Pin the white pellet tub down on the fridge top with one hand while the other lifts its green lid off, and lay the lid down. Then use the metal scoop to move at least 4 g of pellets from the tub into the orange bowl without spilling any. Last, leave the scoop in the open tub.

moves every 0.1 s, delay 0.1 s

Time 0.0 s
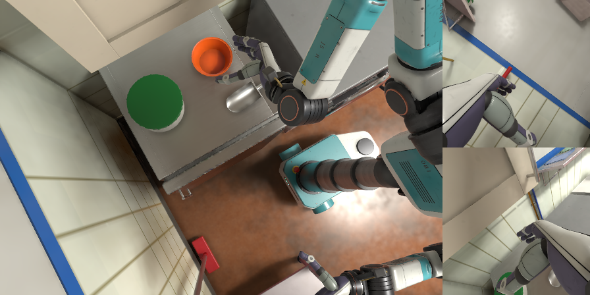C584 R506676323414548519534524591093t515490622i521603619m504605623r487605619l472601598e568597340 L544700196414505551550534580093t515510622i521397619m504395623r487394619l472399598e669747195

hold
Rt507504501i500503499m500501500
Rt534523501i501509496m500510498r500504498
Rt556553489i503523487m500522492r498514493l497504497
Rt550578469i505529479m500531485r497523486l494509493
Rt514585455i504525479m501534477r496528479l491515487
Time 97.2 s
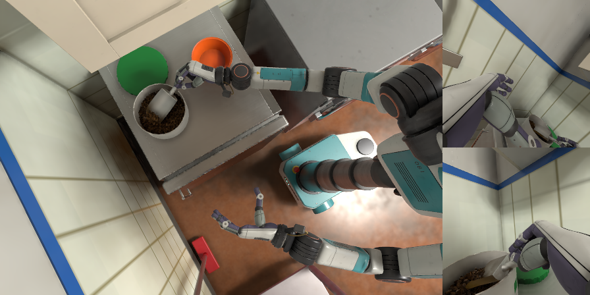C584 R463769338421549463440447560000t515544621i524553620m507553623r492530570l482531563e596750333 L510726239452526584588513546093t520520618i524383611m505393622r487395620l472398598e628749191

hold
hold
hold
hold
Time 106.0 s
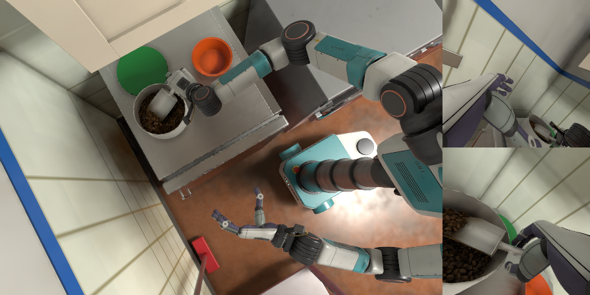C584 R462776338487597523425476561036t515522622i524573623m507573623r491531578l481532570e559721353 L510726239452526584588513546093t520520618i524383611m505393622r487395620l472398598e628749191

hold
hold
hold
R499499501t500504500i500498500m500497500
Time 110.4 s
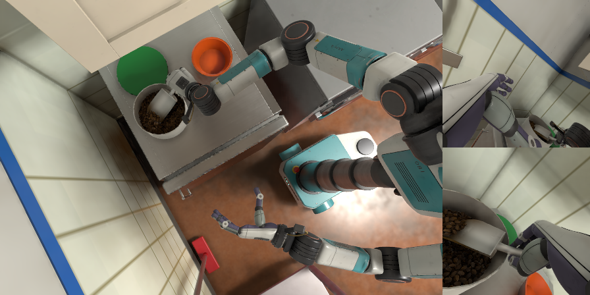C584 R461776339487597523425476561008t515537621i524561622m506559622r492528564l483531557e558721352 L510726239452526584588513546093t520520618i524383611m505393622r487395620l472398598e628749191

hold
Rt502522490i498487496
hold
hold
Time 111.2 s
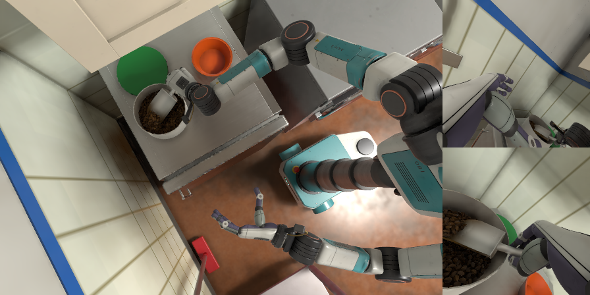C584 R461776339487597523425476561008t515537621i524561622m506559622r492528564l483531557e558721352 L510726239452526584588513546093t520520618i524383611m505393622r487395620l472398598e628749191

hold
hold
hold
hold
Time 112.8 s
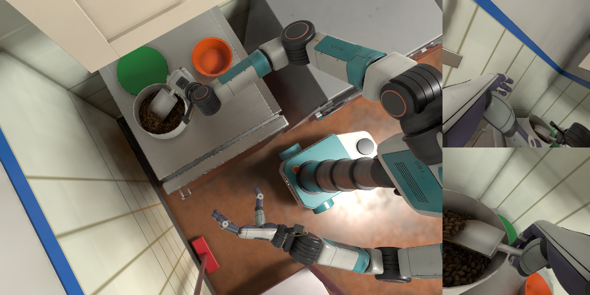C584 R461776339487597523425476561006t514537621i523560622m506557621r492528564l483531557e558721352 L510726239452526584588513546093t520520618i524383611m505393622r487395620l472398598e628749191

hold
hold
hold
hold
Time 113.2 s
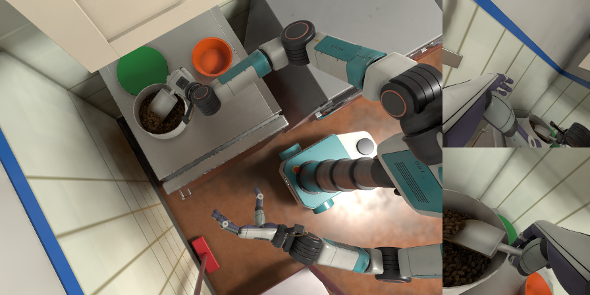C584 R461776339487597523425476561006t514537621i523560622m506557621r492528564l483531556e558721352 L510726239452526584588513546093t520520618i524383611m505393622r487395620l472398598e628749191

hold
hold
hold
hold
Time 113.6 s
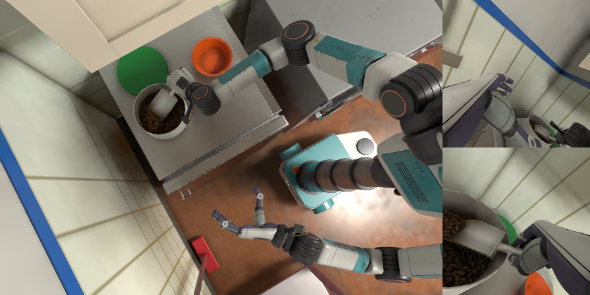C584 R461776339487597523425476561006t514537621i523560622m506557621r492528564l483531556e558721352 L510726239452526584588513546093t520520618i524383611m505393622r487395620l472398598e628749191

hold
hold
hold
hold
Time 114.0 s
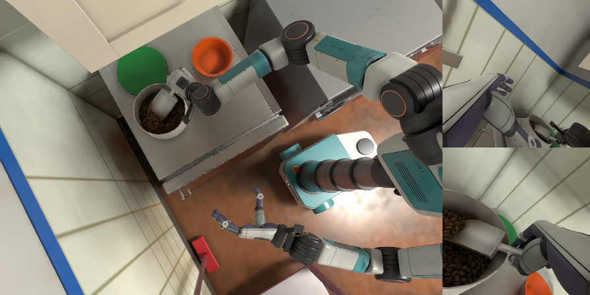C584 R461776339487597523425476561006t514537621i523560622m506557621r492528564l483531556e558721352 L510726239452526584588513546093t520520618i524383611m505393622r487395620l472398598e628749191

hold
hold
hold
R500498500499500501500
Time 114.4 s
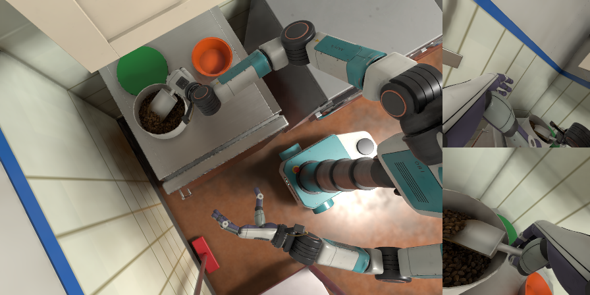C584 R461776339487597523425476561006t514537621i523560622m506557621r492528564l483531556e558721352 L510726239452526584588513546093t520520618i524383611m505393622r487395620l472398598e628749191

R500497499498500503500
R500496499497500504500
R500496500496500504500t504523489m499493497e503496507
R501497501495500505500
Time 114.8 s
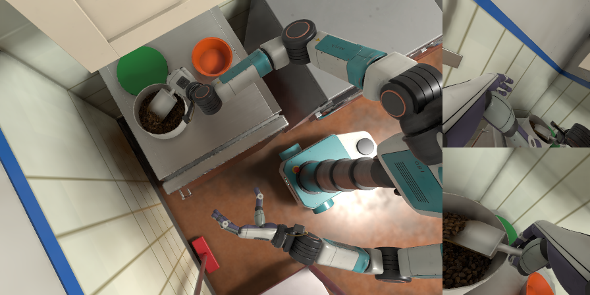C584 R461775338483597520426475562006t514537621i523560622m506557621r492528564l483531556e560720354 L510726239452526584588513546093t520520618i524383611m505393622r487395620l472398598e628749191

R502498501495500505500
R502497502495500505500
R502497503495500506500
R503497503495500506500
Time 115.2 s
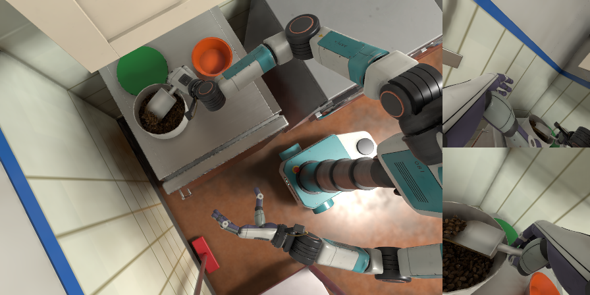C584 R461774339477596513427474564006t514537621i523560622m505557621r492528564l483531556e563720358 L510726239452526584588513546093t520520618i524383611m505393622r487395620l472398598e628749191

R504497503495500506500
R504497503494500506500
R504497502494500506500
R505497503494500506500
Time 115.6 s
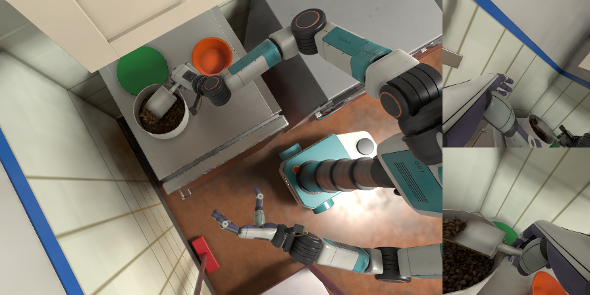C584 R462773340468595505430473566006t514537621i523560622m505557621r492528564l483531556e567719361 L510726239452526584588513546093t520520618i524383611m505393622r487395620l472398598e628749191

R506498503493500507500
R506498503493500508500e514499508
R506498502492500509500e515501507
R506498501491500510500e517505505
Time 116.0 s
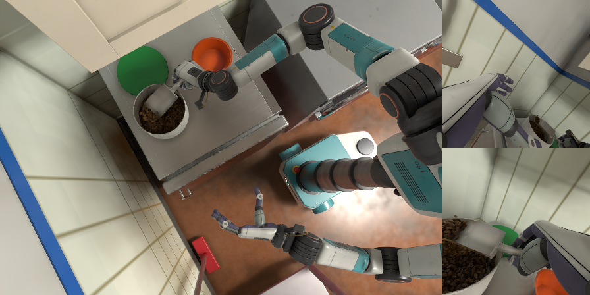C584 R464772340458591495432473568006t514537621i523560622m505557621r492528564l483531556e574719365 L510726239452526584588513546093t520520618i524383611m505393622r487395620l472398598e628749191

R507499501491500510500
R506498500490500511500
R505499499490501511500
R504499499490501511500
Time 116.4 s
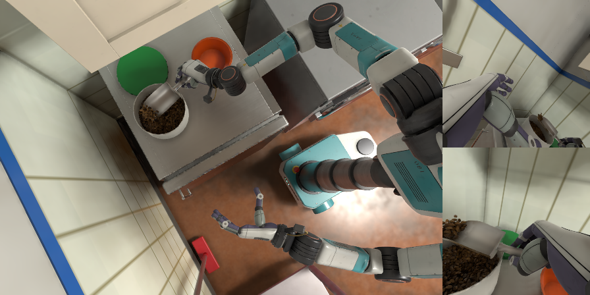C584 R466771340445582483437473572006t514537621i523560622m505557621r492528564l483531556e582724365 L510726239452526584588513546093t520520618i524383611m505393622r487395620l472398598e628749191

R503499498490500512500
R502500498490500511500
R502501498490500510500e515516488
R501500498492500509500
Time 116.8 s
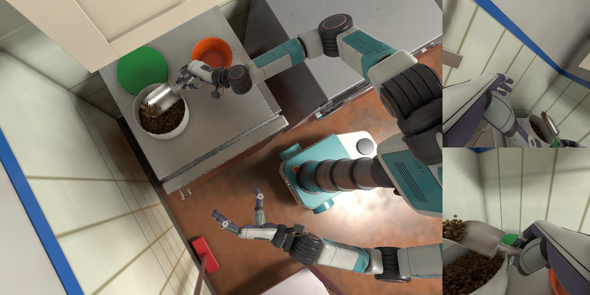C584 R467771339433569472441474577006t514537621i523560622m505557621r492528564l483531556e590731360 L510726239452526584588513546093t520520618i524383611m505393622r487395620l472398598e628749191

R501500498494500508500
R501499498495500506500
R501500499497500503500
hold
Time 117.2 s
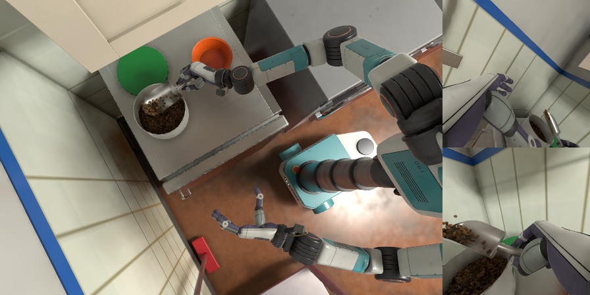C584 R467771338427559466443476579006t514537621i523560622m505557621r492528564l483531556e594736356 L510726239452526584588513546093t520520618i524383611m505393622r487395620l472398598e628749191

R500499500499500501500
hold
Rt505522489i498485495
hold
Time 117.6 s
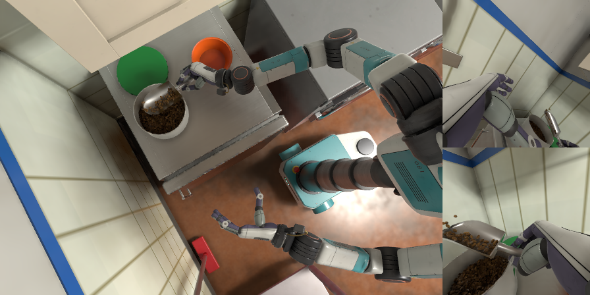C584 R467771338426558465444476579006t514537621i523560622m505557621r492528564l483531556e594736355 L510726239452526584588513546093t520520618i524383611m505393622r487395620l472398598e628749191

Rm500494497
hold
hold
hold
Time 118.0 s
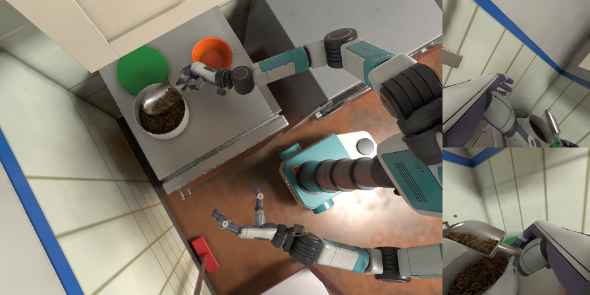C584 R467771338426558465444476579006t514537621i523560622m506557621r492528564l483531556e594736355 L510726239452526584588513546093t520520618i524383611m505393622r487395620l472398598e628749191

hold
hold
hold
R502499501
